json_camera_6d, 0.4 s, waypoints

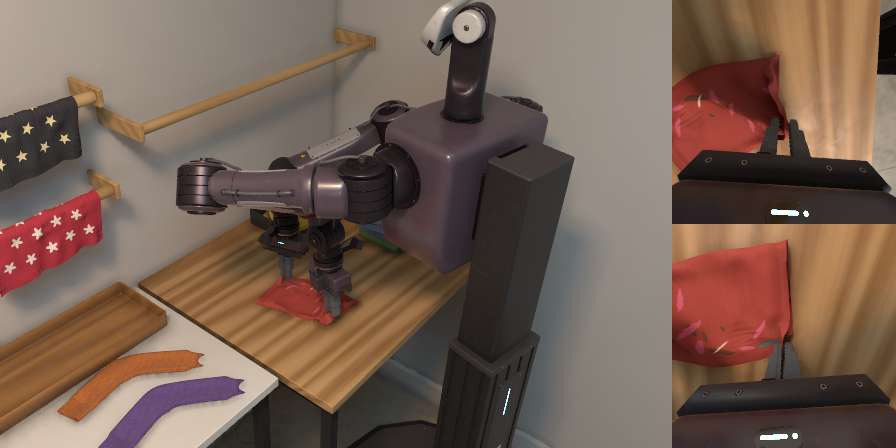R -129 130 1646, -2 87 48, -90 -23 37, 3. L -8 200 1500, 7 86 51, 56 39 -73, 14. Base. Camera 1822, 3 -84 -54
{"right": {"position": [-0.129, 0.130, 1.646], "rotation": [-0.437, 0.426, -0.792, -0.899, -0.231, 0.371], "gripper": 0.003}, "left": {"position": [-0.008, 0.200, 1.500], "rotation": [0.827, -0.332, 0.453, 0.558, 0.390, -0.733], "gripper": 0.014}, "base": [0.000, 0.000, 0.000]}

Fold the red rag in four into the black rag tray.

{"right": {"position": [-0.128, 0.132, 1.647], "rotation": [-0.437, 0.425, -0.792, -0.899, -0.230, 0.372], "gripper": 0.000}, "left": {"position": [-0.011, 0.193, 1.493], "rotation": [0.827, -0.333, 0.453, 0.558, 0.389, -0.733], "gripper": 0.017}, "base": [0.000, 0.000, 0.000]}
